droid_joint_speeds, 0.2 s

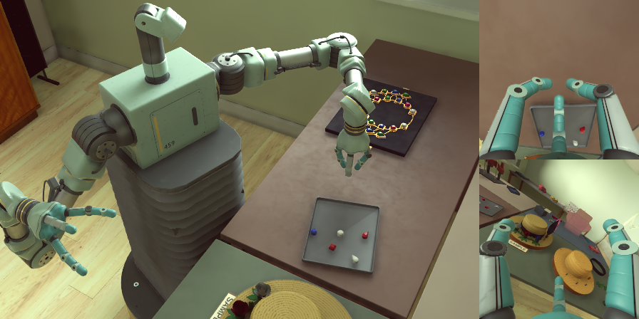R joints -6 38 75 143 -105 95 -126, 314 -383 293, 90 43 -7, 43 -90 5, 142, tips 0 -82 147, 71 41 147, -71 41 147. L joints 83 74 -84 118 -128 111 71, 392 393 65, 0 0 -100, 44 90 0, 26, tips 0 21 147, 18 -11 147, -18 -11 147. Torso joints 247. Base. Camera 1154 -557 1222, -60 43 -68, 62 78 -6

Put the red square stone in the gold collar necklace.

[0.00, -0.01, 0.00, 0.00, 0.00, 0.00, -0.01, 0.00, 0.000, 0.000, 0.000, 0.000, 0.000, 0.000, 0.000, 0.000, 0.000, -0.02, -0.62, 0.05, -0.20, -0.09, 0.09, 0.34, 0.81, 0.000, 0.000, 0.000, 0.000, 0.000, 0.000, 0.000, 0.000, 0.000, 0.003, 0.000, 0.000, 0.00]
